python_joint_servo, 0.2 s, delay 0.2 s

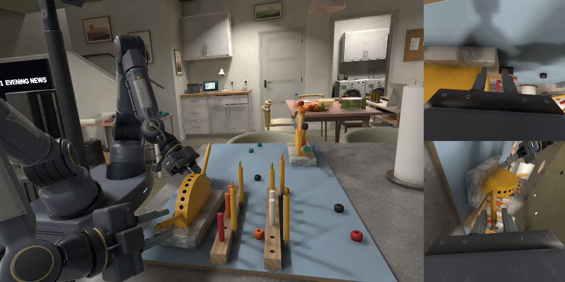R joints 60 35 15 91 48 83 -66, 443 -356 93, 41 89 -21, -23 32 92, 30. L joints -60 43 -17 117 -109 24 132, 450 -87 55, 70 -20 -68, 26 97 -2, 30. Torso joints 526. Base. Camera 648 -762 361, -23 94 -25, 97 22 -7
right.servo_j([1.042, 0.613, 0.261, 1.586, 0.839, 1.447, -1.145])
right.gripper.move(0.030)
left.servo_j([-1.051, 0.758, -0.300, 2.047, -1.897, 0.425, 2.306])
left.gripper.move(0.030)
torso.move(0.526)
base.move(0.000, 0.000, 0.000)

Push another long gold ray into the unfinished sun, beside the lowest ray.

right.servo_j([1.046, 0.612, 0.259, 1.569, 0.835, 1.464, -1.135])
left.servo_j([-1.050, 0.788, -0.309, 2.039, -1.863, 0.407, 2.270])
torso.move(0.525)
